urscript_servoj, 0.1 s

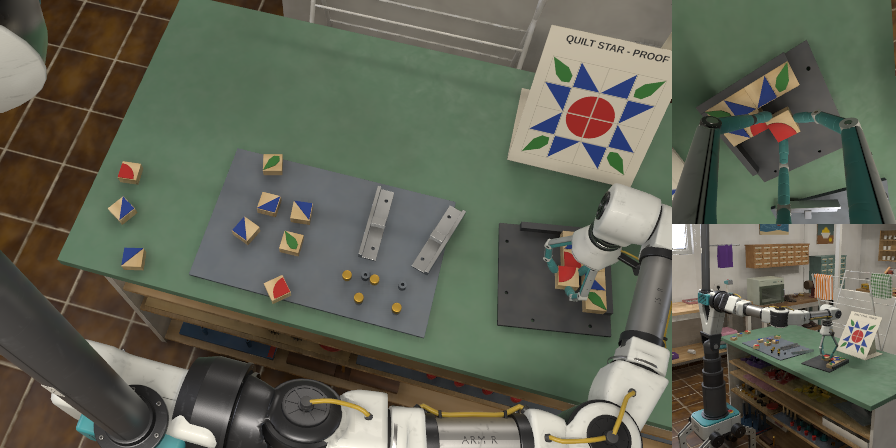R joints 66 80 -64 73 -94 88 43, 483 -598 56, 0 0 -100, -63 78 0, 39, tips 0 -28 199, 20 11 198, -24 14 199. Torso joints 325. Base. Camera -72 -283 1333, 39 10 -91, 25 -97 0
servoj([1.1553, 1.4049, -1.1115, 1.2824, -1.6458, 1.5418, 0.7508])
rq_move(198)
set_thumb([0.000, -0.028, 0.199])
set_index([0.020, 0.011, 0.198])
set_middle([-0.024, 0.014, 0.199])
set_torso([0.325])
set_base([0.000, 0.000, 0.0000])

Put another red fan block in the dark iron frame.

servoj([1.1209, 1.3954, -1.1248, 1.2676, -1.6384, 1.4960, 0.7419])
rq_move(220)
set_thumb([0.000, -0.018, 0.197])
set_index([0.013, 0.007, 0.196])
set_middle([-0.013, 0.003, 0.195])
